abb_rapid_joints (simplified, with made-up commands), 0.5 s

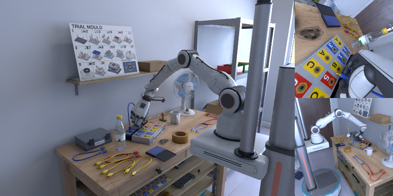R joints 12 56 73 -125 -70 51, 731 -41 51, 33 -7 -94, -31 93 -18, 8, tips 25 45 155, 25 87 157, 9 62 106, -14 57 94, -30 56 84. Torso joints 555. Base. Camera -303 1004 641, 66 -71 -25, -74 -68 0
MoveAbsJ [12.1,55.6,72.7,-124.7,-69.9,50.7], v10, fine, tool0;
g_MoveTo 8.4;
Set_thumb [24.6,44.8,154.8];
Set_index [25.4,87.3,157.1];
Set_middle [8.9,61.8,105.6];
Set_ring [-14.1,57.0,94.1];
Set_little [-30.2,55.8,84.0];
Set_torso [554.6];
Set_base [0.0,0.0,0.0];

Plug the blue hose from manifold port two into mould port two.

MoveAbsJ [12.1,55.6,72.8,-124.7,-69.8,50.5], v10, fine, tool0;
g_MoveTo 0.0;
Set_thumb [24.6,48.8,154.8];
Set_index [26.4,78.3,157.2];
Set_middle [8.9,61.9,105.6];
Set_ring [-14.4,57.1,93.4];
Set_little [-29.9,55.8,83.7];
